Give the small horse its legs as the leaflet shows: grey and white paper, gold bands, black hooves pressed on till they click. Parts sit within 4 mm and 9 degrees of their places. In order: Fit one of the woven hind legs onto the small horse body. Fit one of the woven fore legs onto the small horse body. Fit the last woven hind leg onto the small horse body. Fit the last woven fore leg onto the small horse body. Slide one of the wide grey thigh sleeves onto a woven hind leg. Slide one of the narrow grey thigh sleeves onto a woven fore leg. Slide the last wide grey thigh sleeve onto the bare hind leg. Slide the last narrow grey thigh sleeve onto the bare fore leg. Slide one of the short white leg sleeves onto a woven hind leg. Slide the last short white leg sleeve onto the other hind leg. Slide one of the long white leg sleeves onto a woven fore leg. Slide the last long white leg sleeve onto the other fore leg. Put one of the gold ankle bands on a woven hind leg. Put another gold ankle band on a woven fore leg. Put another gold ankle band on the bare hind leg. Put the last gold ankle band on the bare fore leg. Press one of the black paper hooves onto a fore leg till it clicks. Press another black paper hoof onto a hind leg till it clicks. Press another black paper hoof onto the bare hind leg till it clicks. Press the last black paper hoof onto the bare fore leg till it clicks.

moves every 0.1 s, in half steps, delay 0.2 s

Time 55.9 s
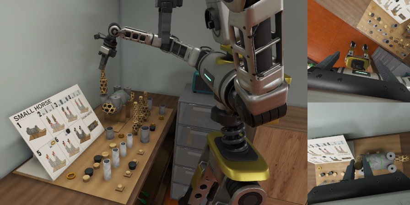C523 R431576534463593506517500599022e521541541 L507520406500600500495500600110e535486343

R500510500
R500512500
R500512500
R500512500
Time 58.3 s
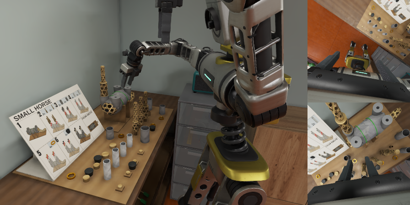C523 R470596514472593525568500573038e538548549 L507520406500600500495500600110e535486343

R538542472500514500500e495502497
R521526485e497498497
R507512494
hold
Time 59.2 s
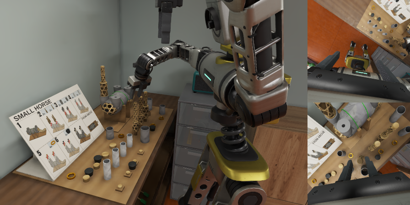C523 R479605508476593529576500565038e536549549 L507520406500600500495500600110e535486343

R501546502500500500495
R501554502
R500546500
R500532500
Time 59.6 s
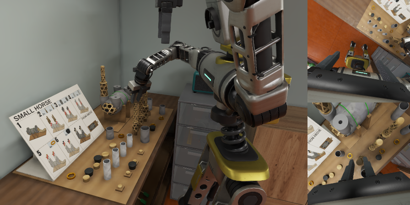C523 R479615508476593529577500564028e535551548 L507520406500600500495500600110e535486343

R500524500
R500518500
R500510500
hold
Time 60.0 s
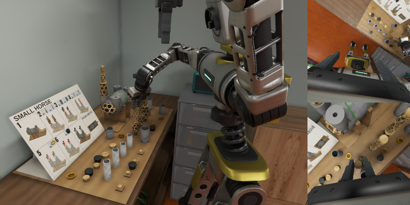C523 R479620508476593529577500564028e534552548 L507520406500600500495500600110e535486343

hold
R500500500500500500495
hold
R500500500500500500495
R500500500500500500495
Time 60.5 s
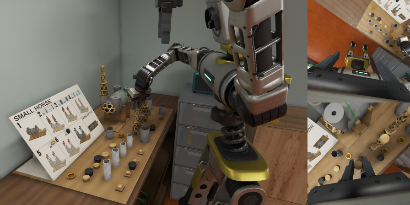C523 R479621508476593529577500564023e534553548 L507520406500600500495500600110e535486343

hold
R500500500500500500495
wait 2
R500478500
R501456502
R498436507
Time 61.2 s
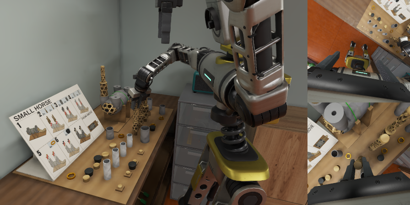C523 R479621508476593529577500564022e535552548 L507520406500600500495500600110e535486343

R492424515
R483416532
R473414550
R467418564
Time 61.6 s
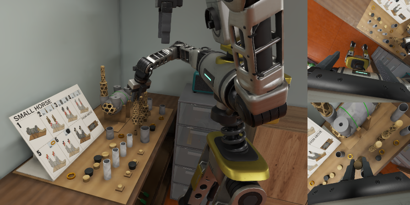C523 R477606511476593529577500564022e539549549 L507520406500600500495500600110e535486343

R463424572
R460432577
R459438579
R456444584
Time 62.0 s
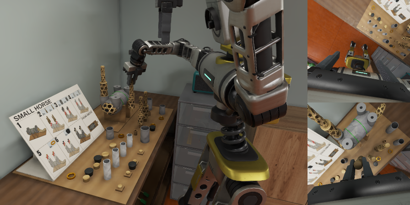C523 R470588525476593528577500564021e542547550 L507520406500600500495500600110e535486343

R455450587e486486494
R454458589e481482493
R452464592
R451472594
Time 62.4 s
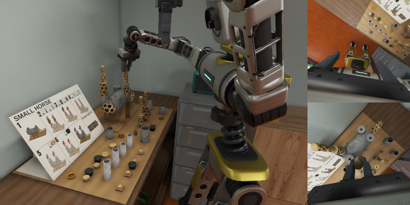C523 R461576544476593528577500564021e539544549 L507520406500600500495500600110e535486343

R449480595
R452490592
R456500584
R468508562
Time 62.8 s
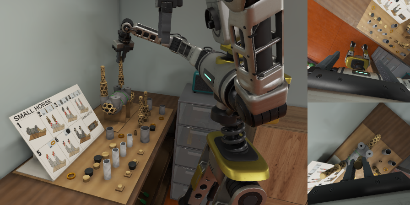C523 R450571564476593528577501564021e530542546 L507520406500600500495500600110e535486343

R480512537
R489508518
hold
hold
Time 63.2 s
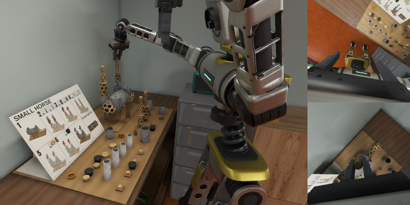C523 R444572576476593528577500564021e525541543 L507520406500600500495500600110e535486343

hold
hold
R500502500
R500508500
R500510500
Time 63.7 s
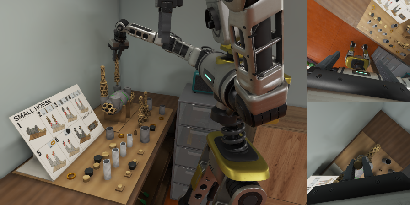C523 R444572576476593529577500564021e525541543 L507520406500600500495500600110e535486343

R500512500
R499512498
R499512498
R500510500
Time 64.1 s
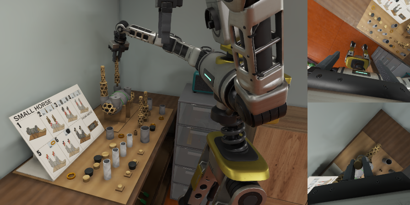C523 R444575576476593529577500564021e525542544 L507520406500600500495500600110e535486343

R502512499
R502512499499500498500
R500512500
R500512500
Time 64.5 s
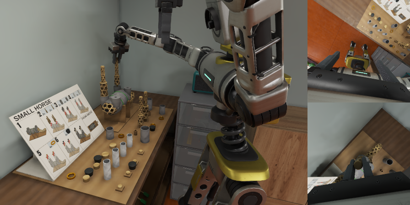C523 R444577576476593529577500564022e526543544 L507520406500600500495500600110e535486343

R500512500
R500510500
R500510500
R500508500
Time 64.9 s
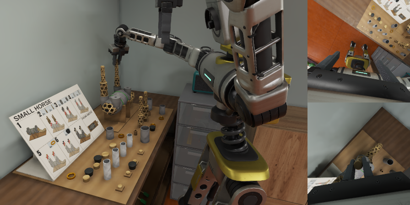C523 R444580576476593529577500564022e526543544 L507520406500600500495500600110e535486343

hold
hold
R501502502500500500517
hold
hold
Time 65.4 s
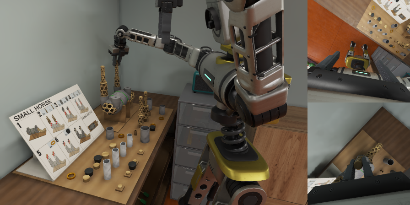C523 R444580576476593529577500564021e526544544 L507520406500600500495500600110e535486343

hold
R501500498
R511496488
R524494476
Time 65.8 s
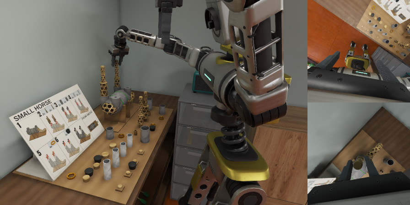C523 R444581576476593529577500564039e526544544 L507520406500600500495500600110e535486343

R543496462
R562506450
R576520446
R581532449
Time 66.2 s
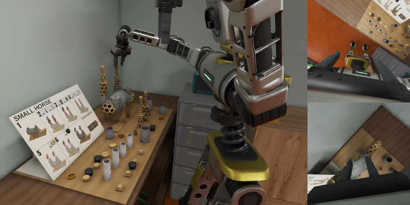C523 R451580569476592529577500564039e537546549 L507520406500600500495500600110e535486343

R582542454
R581550457
R580554461
R579556464e575518500 Le498500501
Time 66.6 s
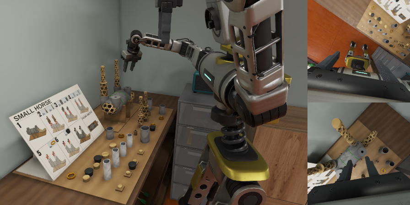C523 R468587559475592530577500564039e554550552 L507520406500600500495500600110e535486343

R574558467
R564554470
R548544479
R528532488
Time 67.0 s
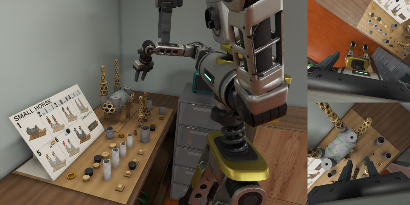C523 R485600551476592529577500564039e570553552 L507520406500600500495500600110e535486343

R513518494
R504508499
hold
hold
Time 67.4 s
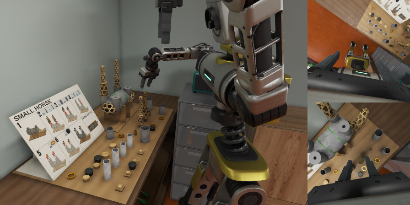C523 R490605549476593529577500564039e573553551 L507520406500600500495500600110e535486343

hold
R501514502500500500495
R503530503
R502546501500500500495
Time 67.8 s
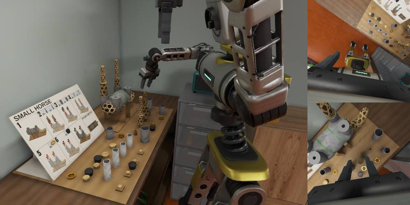C523 R490607549476593529577500564035e573553551 L507520406500600500495500600110e535486343

R502552501500500500494
R500546500
R500534500
R500524500
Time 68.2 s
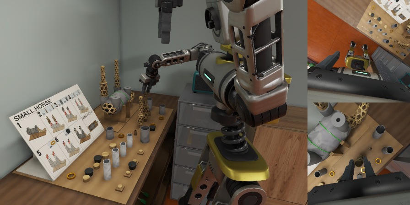C523 R491617549476593529577500564028e572552551 L507520406500600500495500600110e535486343

R500518500e500504500
Re500508500
R500502500
hold
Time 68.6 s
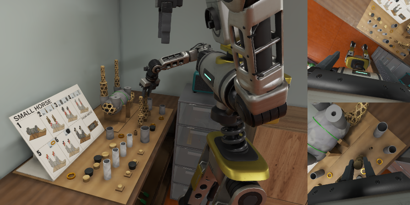C523 R491621549476593529577500564028e572552552 L507520406500600500495500600110e535486343

R500500500500500500495
hold
R500500500500500500495
hold
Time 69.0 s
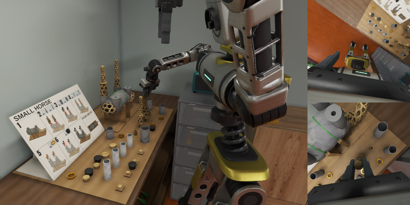C523 R491621549476593529577500564023e572553552 L507520406500600500495500600110e535486343

R500500500500500500495
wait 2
R500480500
R500456500
R495436497
R488422495
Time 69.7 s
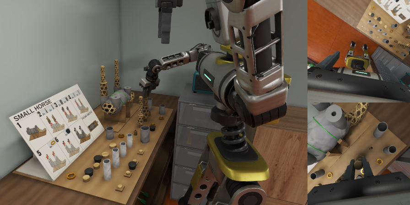C523 R491618549476593529577500564022e573553551 L507520406500600500495500600110e535486343

R476410490
R464404484
R451406477
R444412475
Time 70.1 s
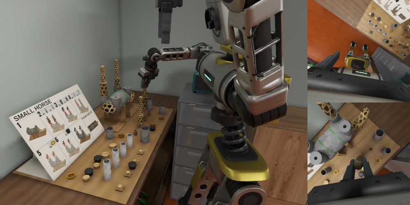C523 R487600548476593529577500564022e568552552 L507520406500600500495500600110e535486343

R435420471
R428426467
R420436463
R418446462e407466476
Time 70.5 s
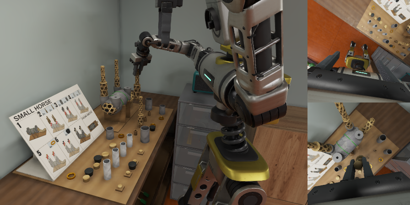C523 R474581542476593529576500564022e549548552 L507520406500600500495500600110e535486343

R415464461
R420480463
R439502472
R464512484
